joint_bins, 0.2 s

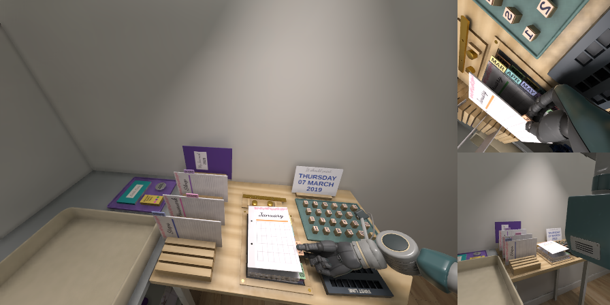R joints 64 94 -95 116 143 -44 75, 371 -221 79, 13 99 1, 13 -1 -99, 0, tips 15 41 125, 23 54 125, 7 52 125, -10 43 56, -22 42 51. Torso joints 619. Base. Camera 140 -5 581, 84 0 -55, 0 -100 0

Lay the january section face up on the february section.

128 128 127 126 129 127 126 0 128 128 128 128 128 128 128 128 128 128 128 128 128 128 128 128 128 128 128
